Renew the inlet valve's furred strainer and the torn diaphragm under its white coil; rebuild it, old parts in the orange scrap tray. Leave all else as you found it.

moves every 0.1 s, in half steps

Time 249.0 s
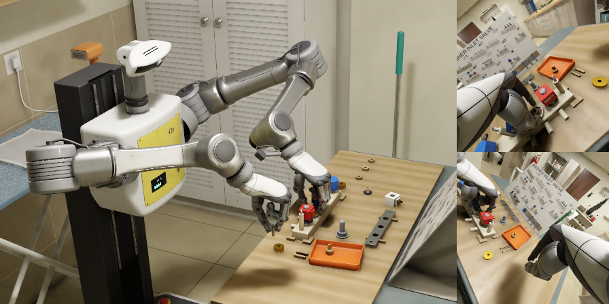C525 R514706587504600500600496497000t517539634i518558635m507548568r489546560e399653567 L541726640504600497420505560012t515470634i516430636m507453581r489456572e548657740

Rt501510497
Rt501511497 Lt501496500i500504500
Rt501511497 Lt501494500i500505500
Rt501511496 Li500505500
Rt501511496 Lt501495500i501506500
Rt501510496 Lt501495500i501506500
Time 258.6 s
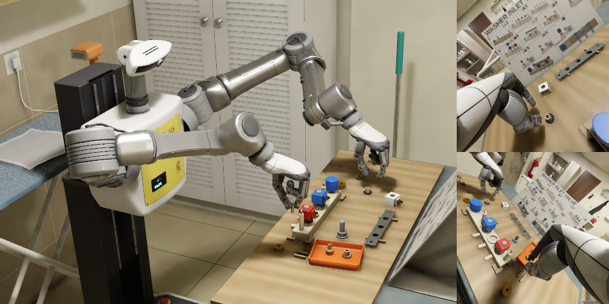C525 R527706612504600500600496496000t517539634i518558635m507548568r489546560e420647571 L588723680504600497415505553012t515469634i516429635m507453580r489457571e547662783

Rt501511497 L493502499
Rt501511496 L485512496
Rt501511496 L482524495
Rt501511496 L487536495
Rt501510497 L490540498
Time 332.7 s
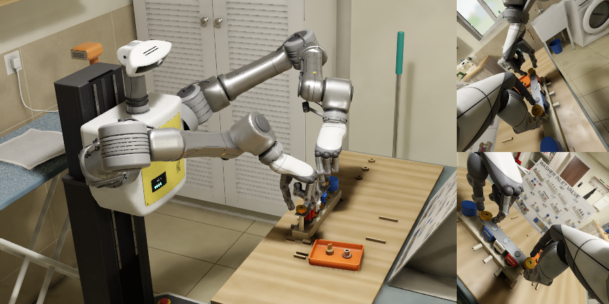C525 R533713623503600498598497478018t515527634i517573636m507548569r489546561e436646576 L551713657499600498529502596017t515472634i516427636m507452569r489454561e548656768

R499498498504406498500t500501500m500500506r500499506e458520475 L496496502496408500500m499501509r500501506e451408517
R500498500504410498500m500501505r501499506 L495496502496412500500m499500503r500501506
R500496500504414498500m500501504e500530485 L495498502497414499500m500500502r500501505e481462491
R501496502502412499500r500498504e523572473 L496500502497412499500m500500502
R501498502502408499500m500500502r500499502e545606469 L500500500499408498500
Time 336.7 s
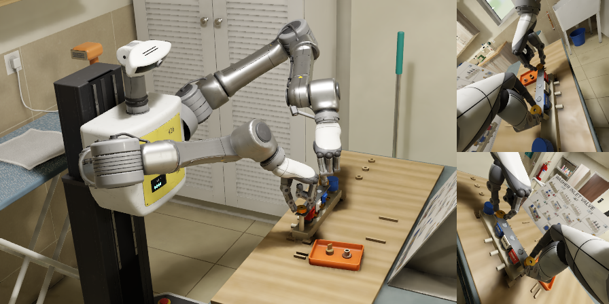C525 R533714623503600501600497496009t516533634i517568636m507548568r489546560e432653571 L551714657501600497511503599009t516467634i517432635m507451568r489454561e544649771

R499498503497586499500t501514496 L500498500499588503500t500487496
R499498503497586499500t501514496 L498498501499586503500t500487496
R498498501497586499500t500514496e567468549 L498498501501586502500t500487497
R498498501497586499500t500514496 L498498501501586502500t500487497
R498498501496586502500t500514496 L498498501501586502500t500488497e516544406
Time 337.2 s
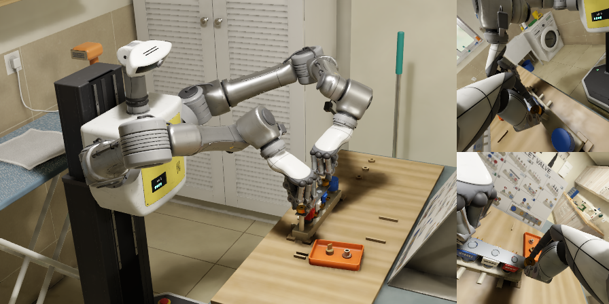C525 R533714623503600498570496429009t516533634i517567635m507548568r489546560e446647580 L551714658498600497576504565009t516467634i516432635m507451568r489454561e552667759

R498498501496586502500t500514496 L497498499501586502500t500488496
R498496501496576502500t501515496 L497498499503578501500t500488496
R498496501498562501500t501515496i502487496e552484554 L497498499503564501500t500488497i502514496e494516417
R498496501498544501500t501515496 L497498499503546501500t500488497
R498496501498530501500t501515496 L496498500502530499500t500488497
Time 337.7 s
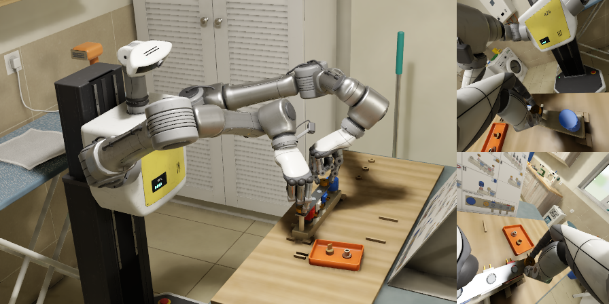C525 R533714623501600497523497403009t516532634i517567635m507548568r489546560e459642593 L551714658495600498599505514009t516467634i516432635m507451567r489454561e553672740

R498498501498516501500t501515496 L496498500502516499500t500488497
Rt501515496 Lt500488496
Rt501515496 Lt500487496
Rt501515496 Lt500487496
Rt501515496 Lt500487496
Rt501515496 Lt499487496
R497498499t501515496 Lt499487496
Rt501515496 Lt499487496
R499498498t501515496 Lt499487496
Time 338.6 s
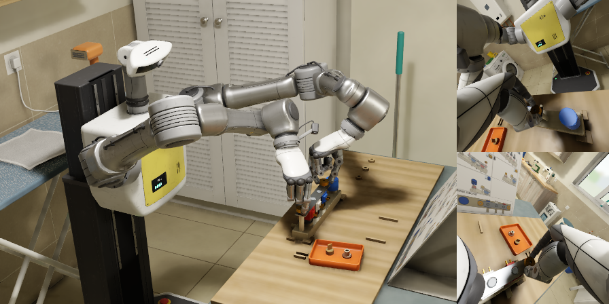C525 R533714623501600496518496402009t515532634i517567635m507548568r489546560e461641595 L551714658496600499599504510009t516467634i517433635m507451567r489454561e552672738

Rt501515496 Lt499487497
Rt501515496 Lt499487496
R497498499t501515495 Lt499487496
R497498499500498500500t500509498i501493498 L498498501500498500500t500493498i501507498
R497496499500494500500t500501500i500499500 L498498501500494500500t500499500i500501500
R497496499500480500500t500499500i500501500 L498498501500480500500t500501500i500499500
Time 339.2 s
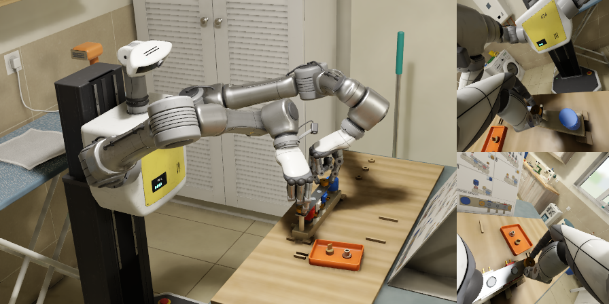C525 R533714623501600496521496402012t515530635i517568635m507548568r489546560e460642595 L551714658496600499599504513011t515469634i516432635m507451567r489454561e552672738

R497496499500458500500 L498496501500456500500
R498496501499432498500i500501500 L498496501499430498500t500501500i500499500e505482572
R498496501499406498500t500501500i500501500 L498496501499406498500t500501500
R496496502502390499500t500498500i500504500e415536421 L496494502499392498500t500503500i500498500e490456607
R496496500502386499500i500503500 L498494501498386501500i500498499e478440604
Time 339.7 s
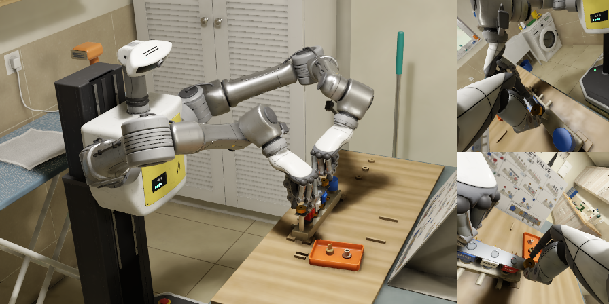C525 R533713623502600497581497441016t515528635i517571635m507548568r489546560e447646581 L551713657498600499565502576015t515471634i516429635m507451567r489454561e552666757

R496496500502388499500 L498494501496388500500m500500501
R497498499502394499500i500501500m500499504r500499504 L499496503496396500500i500498500m500501506r500502505
R497498499504402498500t500501499i499501500m500498507r500499506 L496498502496404500500r500503507e450406531
R497498499504410498500i499502500m500498508r500499506 L496498502497410499500m499500506r500502507
R498496501504414498500m499500506r500499506e482512488 L493496503497416499500m499500503r500500505
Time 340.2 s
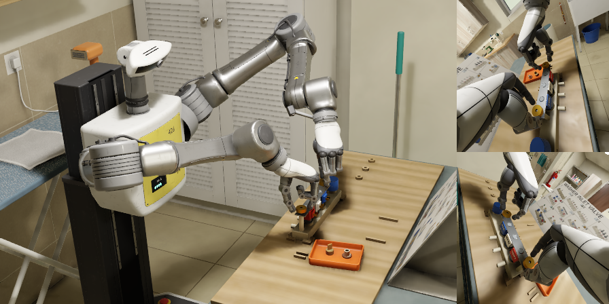C525 R532713623503600500597497525016t515528634i516573635m507546575r489545566e431654570 L551713657500600498483502598017t515472634i517426635m507452574r489457568e541644770

R501496502504416498500m499501505r500499505 L495498502497416499500m500500502r500500504e496492491
R503496503502412499500m500500502r500499504e529566481 L498500501498410496500m500500502
R502498504502404499500m500500503e553594481 L502500499498404496500m500500502e506500449
R496500500503394501500 L499498498499396498500m500500502
R495498502503388501500 L497498499500390500500m500500502e481466397
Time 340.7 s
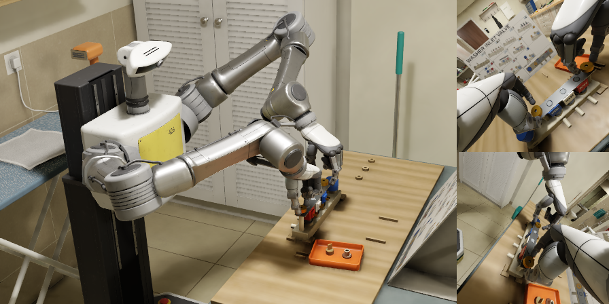C525 R533713623503600502555497584016t515528634i516574635m507546580r489544571e439668568 L551714657502600497421503561017t515472634i517426635m507453577r489457571e540641762

R496498506503384503500 L496496502501386497500m500500502
R498498505502386504500 L498498501503386497500m500500502
R500500504501400502500m500501500e602528558 L498500501504400498500m500500502e463476385
R500500504501420502500e580504554 L498500501504420498500
R496498506499444503500 L495498504504444498500
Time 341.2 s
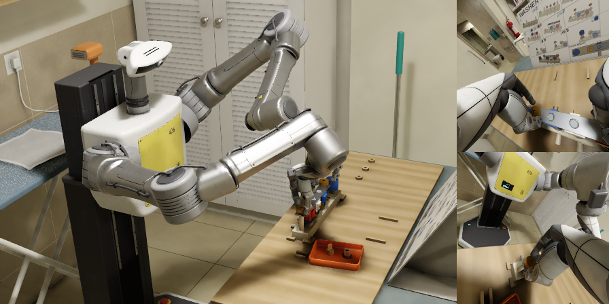C525 R532714623499600505464495593017t515528634i516574635m507547580r489544571e461676578 L551714657503600500404503471017t515472634i517426635m507453580r489457571e532633736

R496498506499464503500 L495498504504464498500
R498500505498482501500
R499500503 L498500501502494499500
R499498503498498501500
L499498503
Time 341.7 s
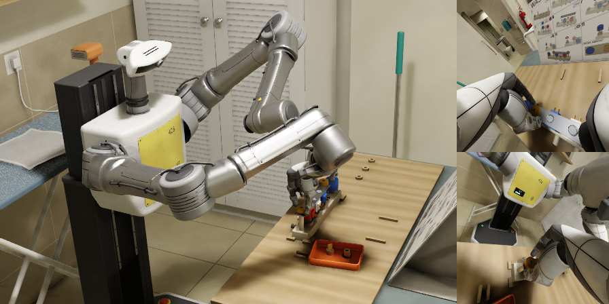C525 R532714623498600504453496588017t515528634i516574635m507547580r489544571e466676581 L551714657503600502408504460017t515472634i517426635m507453580r489457571e530633730

R499498503
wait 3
R497498503 L499500503
hold
hold
R499500503
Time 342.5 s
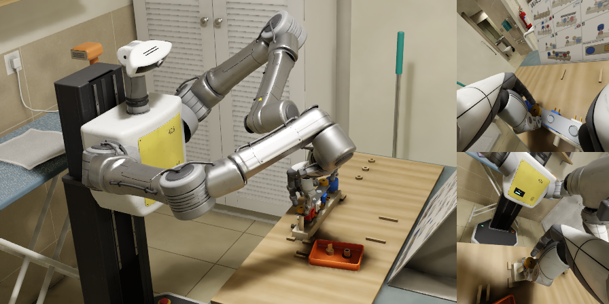C525 R532714623498600504453496588017t515528634i516574635m507547580r489544571e466676581 L551714658503600502408504460017t515472634i517426635m507453580r489457571e530633730

hold
R499498503t500502500i500497500 Lt500498500i499502500
R499498503500502500500t500504500i500495500 L499498503500502500500t501496500i500504500
R499498503500504500500i500495500 L499498503500504500500i500505500
R497498503500504500500t500500501i500495500 L499498503500504500500t500501500i500505500
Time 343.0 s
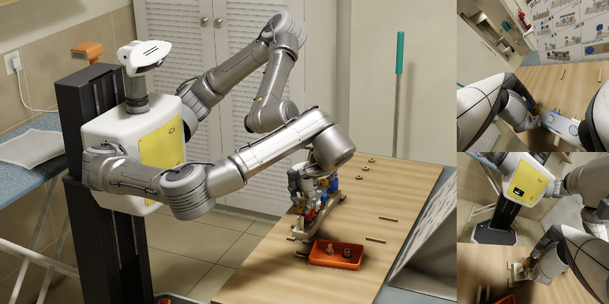C525 R532714623498600504454496589013t515530634i516570635m507547580r489544571e466676581 L551714658503600502408504461013t515470634i516430635m507453580r489457571e531633731

R497498503500506500500t500498500i501495500 L499498503500506500500i500505500
R498498501500510500500i501494500e495494498 L499498503500510500500i501505500
R498498501500516500500t500505499i500497499 L498498501500518500500t501494499i501504499
R498498501500526500500t501511498i501492497m500500498r500500498 L498498501499526498500t501489498i501508497m500500497r500500497
R498498501500538500500t502515496i502487495m500500496r500500497 L498498501497536499500t501491498i501507497
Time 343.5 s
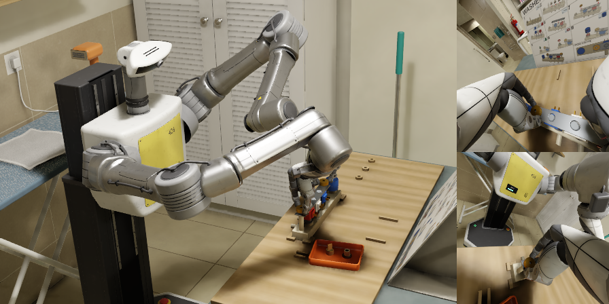C525 R532714623498600504465496594011t515530634i517567635m507547580r489544571e463675579 L551714658504600502404504473011t515470634i517433635m507453579r489457570e532633734

R498498501500552500500t501515496i502486495r500500497 L499498503498550501500t500494499m500500496r500500497
R498498501499566498500t501514497m500500497r500500497e443488464 L499498503500566500500t500493499m500500497r500500497e526514565
R498498501499578498500t501514497m500500497r500500497 L499498503500578500500t500492498i501508498m500500497r500500497
R498496501501584497500t501513497i502487496m500500497r500500497e424470466 L497498503498584501500t501490498i501509498m500500497r500500497
R498498501502586499500t501513496m500500497r500500497 L500498504498584501500t500489497i501511497m500500497r500499497
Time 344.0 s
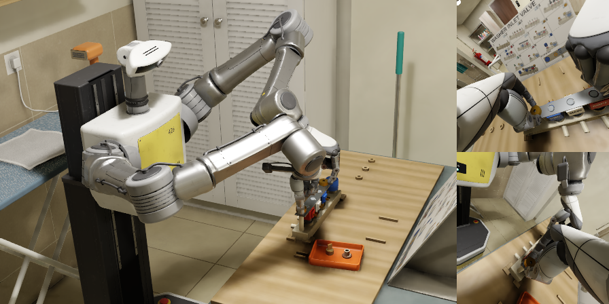C525 R533714623500600503524497597009t515531634i517566635m507548574r489544566e447671571 L551714657504600500405504531010t515469634i517433635m507452574r489457565e538637751

R498498501501586497500t501513496m500500497r500501497 L500498504498584501500t501488497i502512496m500500497r500499497e523536584
R498498501501586497500t501513496m500500497r500501497 L500500504498586501500t500487497i502514496m500500497r500499497
R498498501501586497500t500513497m500500497 L500498504498586501500t500487497m500500497r500499498
R498498501501586497500t500513497m500500497r500501498 L502498504498586501500t500487497m500500497r500499498e506524550
R498498501499586498500t500513497m500501497 L502500504499586503500t500488496m500499498r500499499
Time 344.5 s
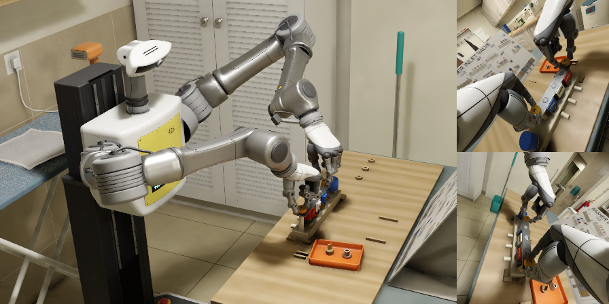C525 R533714623502600502580497560009t515531634i517567635m507548570r489545562e432659568 L551714657503600498446503584009t516468634i516433636m507452569r489455561e542644769

R498498501499584498500t500513497r500501499 L503498503499584503500t500488496r500499499e512526517
R498498501499586498500t500513496r499501499 L503500503498584501500t500488496i502514495e528554505
R499498503499586498500t500512496 L503500503498586501500t500488497i503515495
R499498503499586498500t500512497 L501498502499586503500t500488497i502513496
R499498503497586499500t500512497 L501498502501586502500t500488497
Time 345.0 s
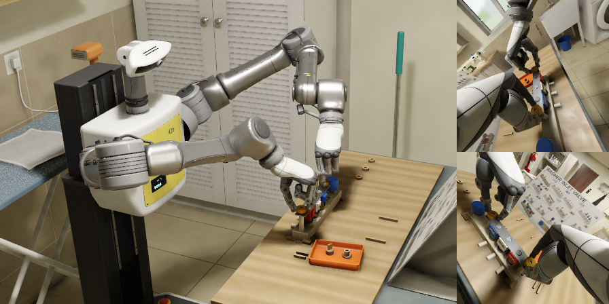C525 R533714623503600500598497482010t516532634i517567635m507549567r488546560e435654572 L551714657500600496526504597009t516468634i517433635m507451568r489454560e548657769

R498498501497586499500t500513497e565470544 L501498502501586502500t500488497i502514495
R499498503497586499500t500513497 L498500501501588502500t499489497
R498498501498588501500t500513496 L498500501501588502500t499489497e518548411
R498498501496588502500t500513496 L498500501503586501500t499489497
R498496501496582502500t500513496 L498498501503582501500t499489497
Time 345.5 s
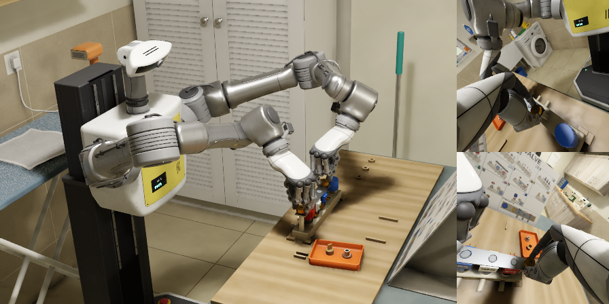C525 R533714623503600498558497419010t515531634i517566635m507549567r488546560e452647584 L551714657498600497585504552009t516467634i517432635m507451568r489454560e553670752

R499496503496570502500t500514496e558482558 L498498501503570501500t499489497e499520413
R497496503498554501500t500514496 L498498501503554501500t499489497
R497496503498536501500t500514496 L496498502503538501500t499489497
R496498502498522501500t500514496 L498498501503522501500t499489497
Rt500514496 L498498501502510499500t499489497
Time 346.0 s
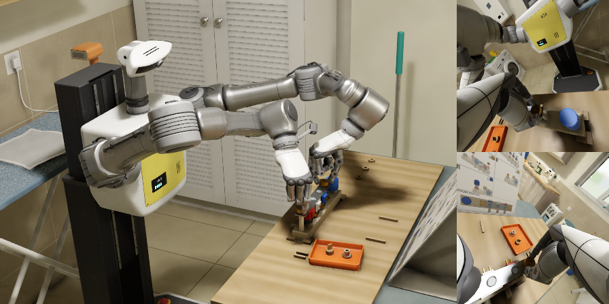C525 R533714623501600497519496402010t515531634i517566635m507549567r488546560e461644593 L551714657495600499599505511009t516467634i517432635m507451568r489454560e553673738

Rt500514496 Lt498494498i501510497
Rt500514496 Lt498492498i501512497
Rt500514496 Lt498490497i502514496
R498496501500498500500t500508498i501493498 L498498501500498500500t499495499i501508498
R498496501500494500500t500501500i500499500 L498498501500494500500t500499500i500501500
R498496501500480500500t500499500i500501500 L498498501500480500500t500501500i500499500
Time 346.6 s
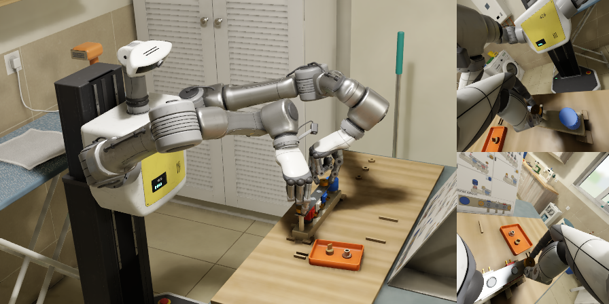C525 R533714623501600496520496402011t515531634i517567635m507549567r488546560e461644593 L551714657496600499599504511010t516468634i516432636m507451568r489454560e552673738

R498496501500458500500 L498498501500456500500e505492541
R498496501500432500500t500499500i500500499 L498496501500430500500t500501500i500499500
R498496501500406500500i500501500e432524434 L498494501500406500500t500501500e500470596
R498496501502390499500t500498500i500503500 L499494503500390500500t499503500i500498499
R496496502502386499500 L497494503497386499500e478442605
